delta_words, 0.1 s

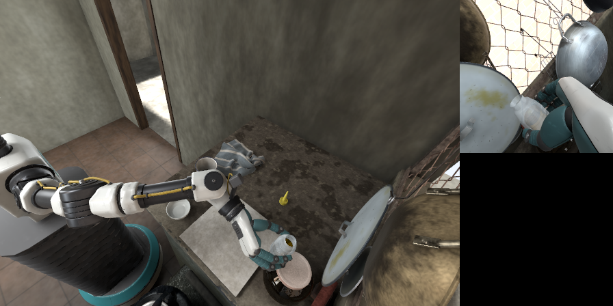R 153 515 183, 95 30 -11, -14 8 -99, 38, tips 15 19 124, 21 71 126, 4 73 125, -13 73 121, -28 68 109. Camera 707, 3 72 69, 100 -4 0

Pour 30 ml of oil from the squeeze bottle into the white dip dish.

R left 38 down 2 away 34 tipaway 7 cw 6 tipleft 4 close 14t500514498i500492499m500495499r500498499l500500500
